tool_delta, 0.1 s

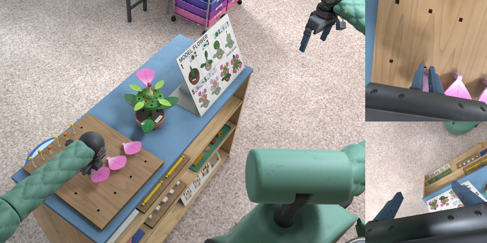R 536 864 1118, 0 100 0, -80 0 -60, 110. L -286 1227 760, -17 98 13, 58 0 81, 12. Camera 1293, 4 77 64, 100 -5 0

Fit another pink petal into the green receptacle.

R501500500 L509511462502500491488
